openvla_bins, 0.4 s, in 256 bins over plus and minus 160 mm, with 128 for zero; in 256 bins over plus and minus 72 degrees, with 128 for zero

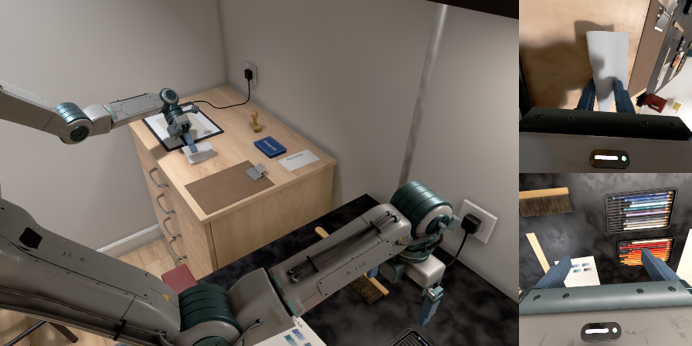R 252 221 695, 5 80 60, 53 49 -69, 110. L -239 -78 1351, 46 88 -8, 36 -27 -89, 27. Camera 769, -5 -80 -60

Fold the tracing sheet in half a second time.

128 128 128 128 128 128 255 124 117 126 128 128 128 152
